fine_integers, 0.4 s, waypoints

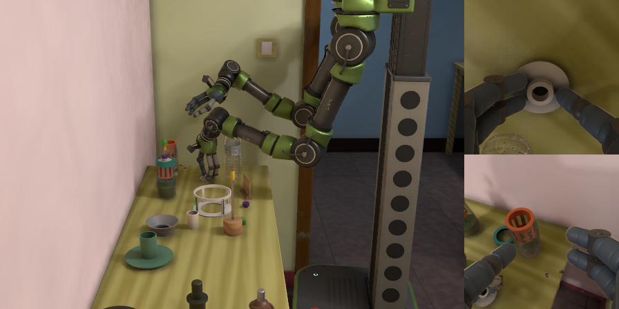R 648 -86 225, 69 46 -56, 55 -83 0, 46, tips 0 -32 145, 12 31 146, -12 31 146. L 575 43 25, 0 0 -100, 67 -74 0, 27, tips 0 22 145, 12 -22 146, -12 -22 146. Camera 205 2053 823, 13 -93 -33, -99 -14 0
64782,-8557,22549,-24450,-7409,-13077,4593,0,-3210,14515,1151,3085,14643,-1151,3102,14646,57455,4278,2478,-29309,-11247,47,2736,0,2247,14517,1152,-2189,14634,-1152,-2208,14634

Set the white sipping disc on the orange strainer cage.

64774,-8559,22552,-24443,-7422,-13075,4637,0,-3183,14510,1151,3090,14635,-1151,3049,14635,57428,4289,2372,-29308,-11245,43,2282,0,1937,14510,1151,-1889,14634,-1151,-1908,14634
